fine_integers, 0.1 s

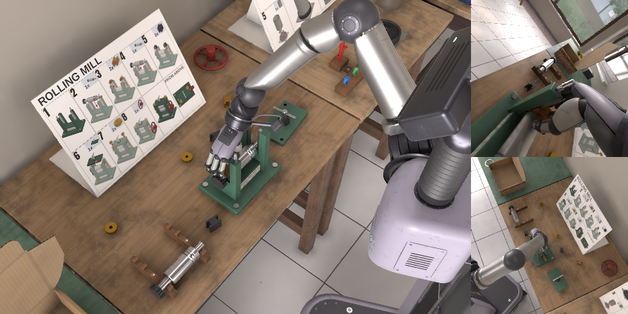R 469 -155 116, 1 0 -100, 42 91 0, 39, tips 13 13 105, 18 65 106, 3 64 106, -11 70 102. Base. Camera 258 610 1241, 14 -57 -81, -97 -25 0
46922,-15548,11570,6670,30636,23,3872,1291,1301,10516,1790,6461,10584,322,6406,10581,-1057,7001,10241,0,0,0

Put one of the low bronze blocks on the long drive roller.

46981,-15555,14310,6666,30633,20,3648,1287,1479,10418,1730,6359,10476,369,6369,10485,-1057,6461,10241,-12,3,0
